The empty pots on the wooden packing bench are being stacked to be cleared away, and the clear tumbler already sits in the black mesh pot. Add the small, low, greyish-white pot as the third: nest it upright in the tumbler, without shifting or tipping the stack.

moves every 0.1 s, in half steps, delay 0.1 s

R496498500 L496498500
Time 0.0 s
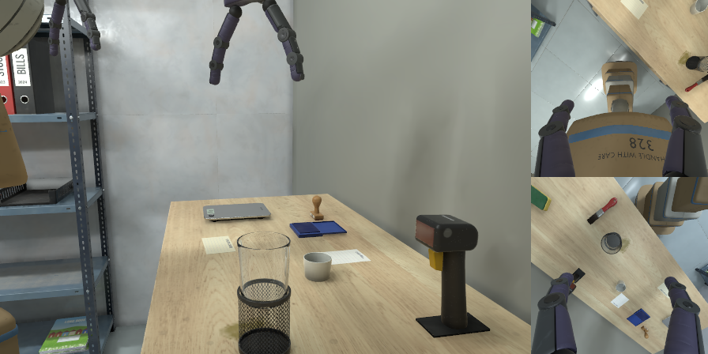C511 R495488399500600500418500557126t500426646i500574647e438412404 L405470456500600500582500443126t500575646i500426647e344408451

R506512517503502499500
R521536544504504498500
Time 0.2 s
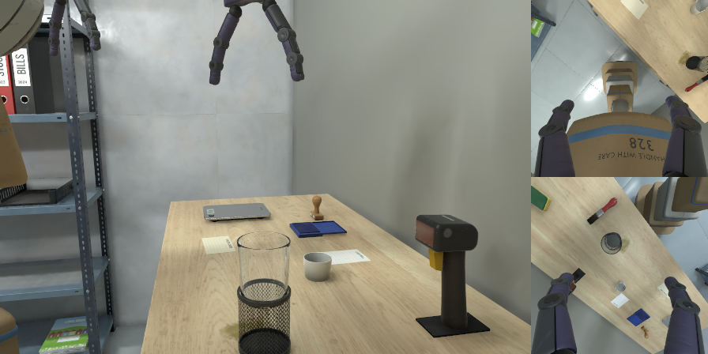C511 R495488400500600500418500557126t500426646i500574647e438412404 L405470456500600500582500443126t500575646i500426647e344408451

R532552565506506497500
R536560574507506495500
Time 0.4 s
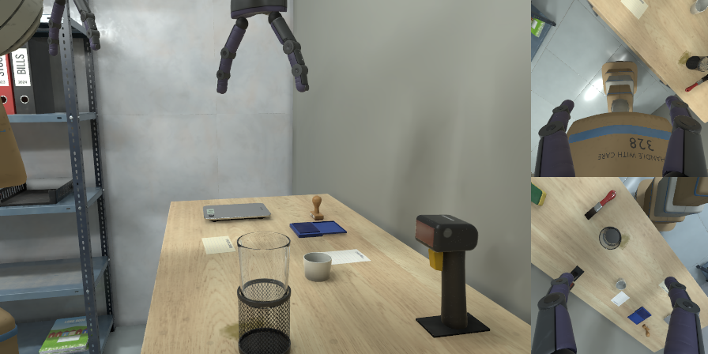C511 R498493405500600501419500559126t500426646i500574647e441413406 L405470456500600500582500443126t500575646i500426647e344408451

R536562574507506495500
R534562570507506495500 L495498497
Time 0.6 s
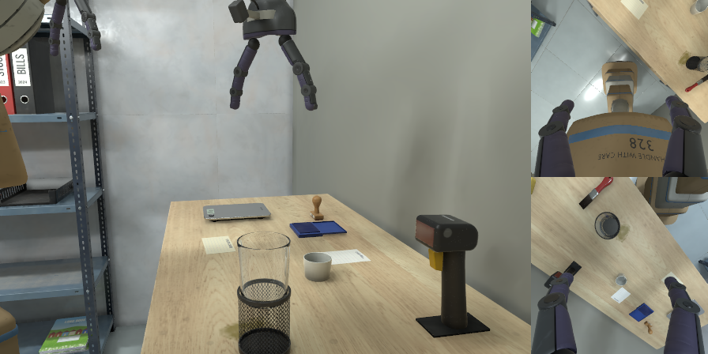C511 R503499413502600504420499560126t500426646i500574647e444417408 L405470456500600500582500443126t500575646i500426647e344408451

R533562567509508496500
R533564567510508494500
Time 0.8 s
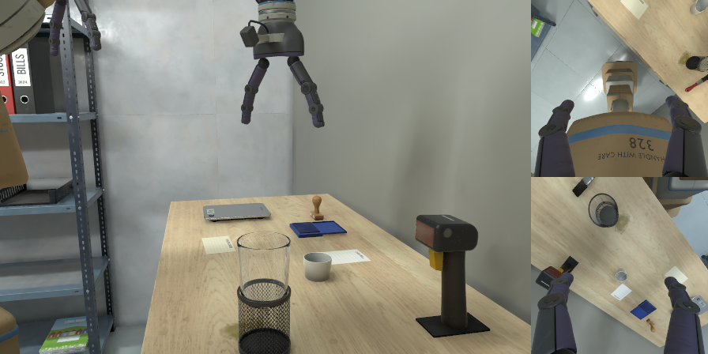C511 R506506420503600506422499562126t500426646i500574647e448421411 L405470456500600500582500443126t500575646i500426647e344408451

R531566566510506494500
R531570566507506495500
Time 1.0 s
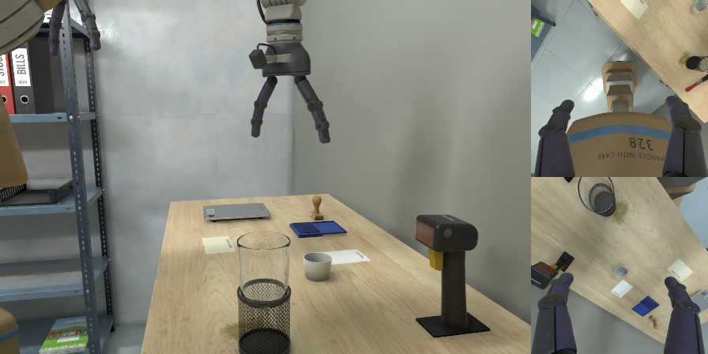C511 R510513427504600509423498564126t500426646i500574647e452425413 L405470456500600500582500443126t500575646i500426647e344408451

R531570562507506495500
R530572561510508494500
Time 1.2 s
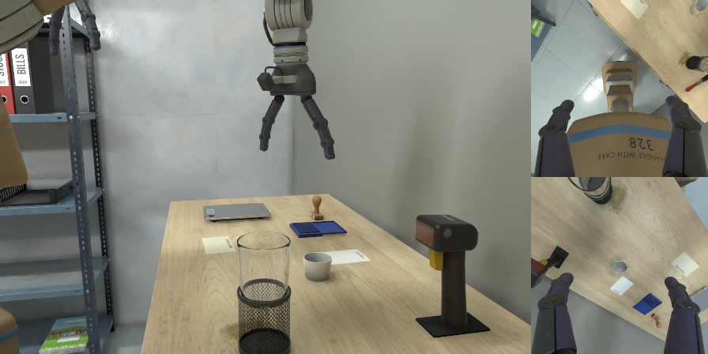C511 R514520434505599510425497566126t500426646i500574647e456431415 L405470456500600500582500443126t500575646i500426647e344408451

R527576557510508494500e535574520
R525578553507506495500e534586522
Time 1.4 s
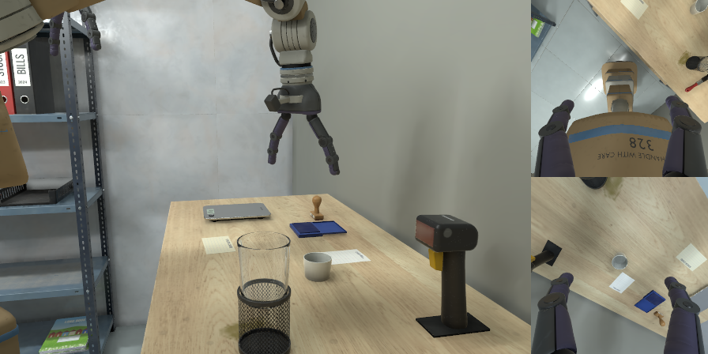C511 R517528440507599513426496568126t500426646i500574647e460436416 L405470456500600500582500443126t500575646i500426647e344408451

R525584549507506495500e531592518
R522586545509506496500e529592510
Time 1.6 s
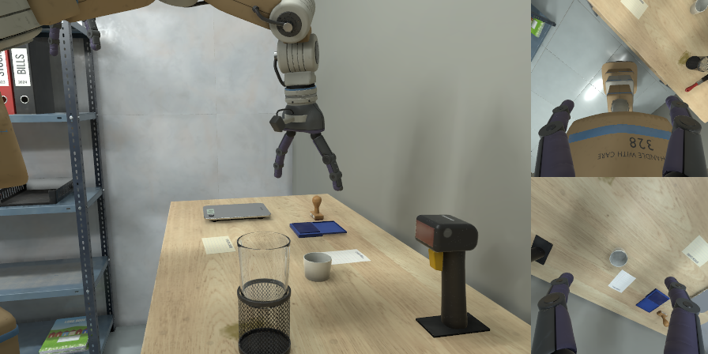C511 R520536445508599515428496569126t500426646i500574647e464445418 L405470456500600500582500443126t500575646i500426647e344408451

R519592539510508494500e527596506
R514592531510508494500e521590500
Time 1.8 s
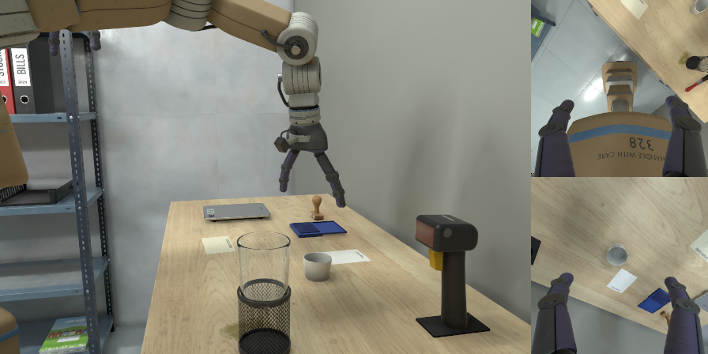C511 R523546450510598518429494570126t500426646i500574647e467454419 L405470456500600500582500443126t500575646i500426647e344408451

R509590524507506495500e519588495 Le504502500
R504590516507506495500e518582492
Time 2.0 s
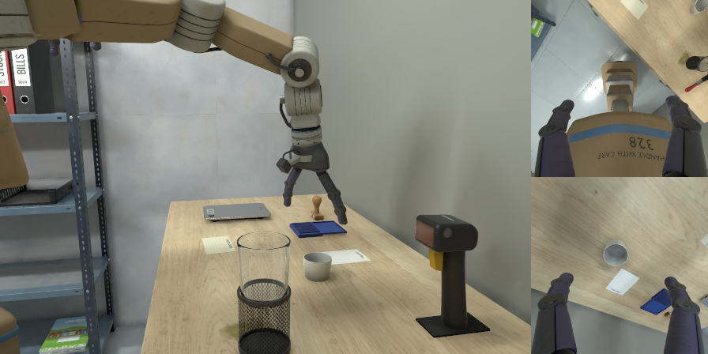C511 R524553453512597520431494572126t500426646i500574647e469462420 L405470456500600500582500443126t500575646i500426647e344408451

R501574510507504495500e515568490
R498562503e514558487
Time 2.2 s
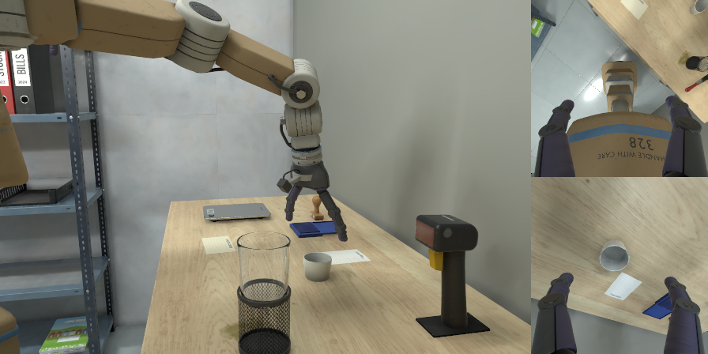C511 R525565455513597522433493573126t500426646i500574647e470471419 L405470456500600500582500443126t500575646i500426647e344407451

R497536501
R497516498
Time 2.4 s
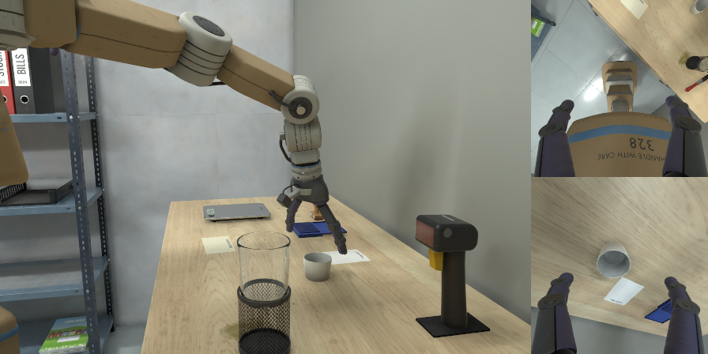C511 R526571455514596523433492574126t500426646i500574647e471476418 L405470456500600500582500443126t500575646i500426647e344407451

hold
hold
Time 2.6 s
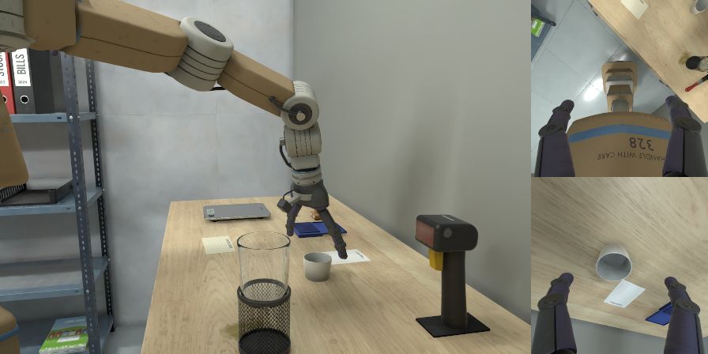C511 R526572455514596523433492574126t500426646i500574647e471478417 L405470456500600500582500443126t500575646i500426647e344407451

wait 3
R493492496
hold
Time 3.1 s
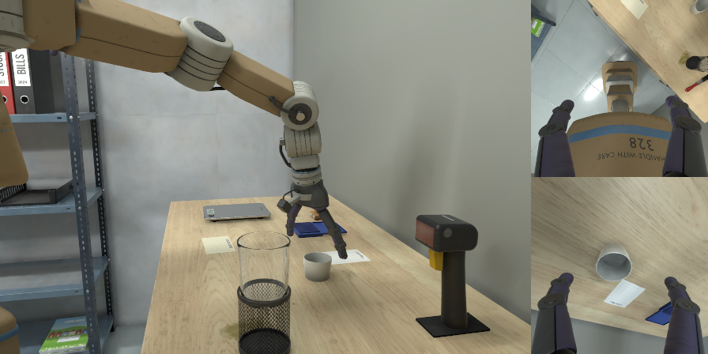C511 R526572455515596523433492574126t500426646i500574647e471478417 L405470456500600500582500443126t500575646i500426647e344407451

R492492498
hold
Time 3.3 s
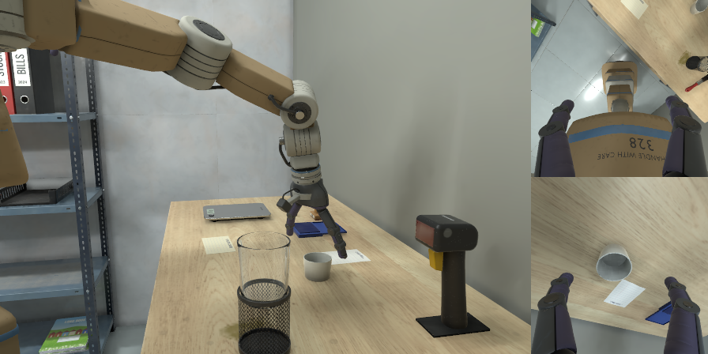C511 R526571455515596523433492574126t500426646i500574647e471477418 L405470456500600500582500443126t500575646i500426647e344407451

hold
hold
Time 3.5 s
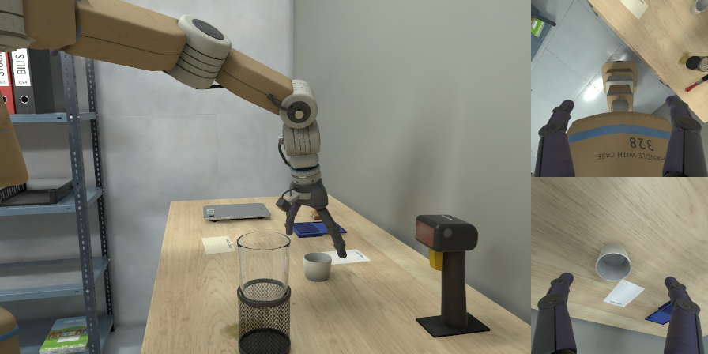C511 R526571455515596523433492574126t500426646i500574647e471477418 L405470456500600500582500443126t500575646i500426647e344407451

Rt500506503i500497501
Rt500528509i500484506
Rt500560509i500462510
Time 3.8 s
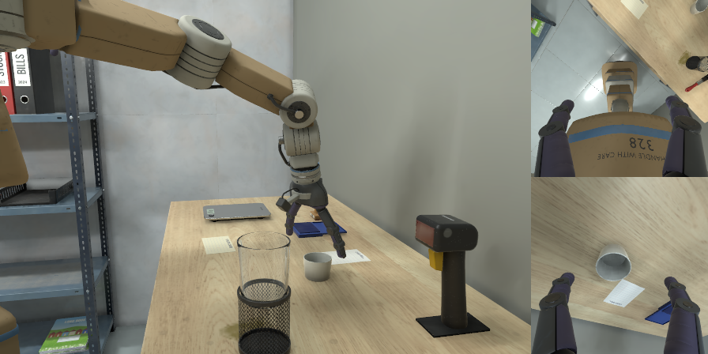C511 R526571455514596523433492574126t500430648i500572647e471477418 L405470456500600500582500443126t500575646i500426647e344407451

Rt500584495i500451508
Rt500586473i500455504
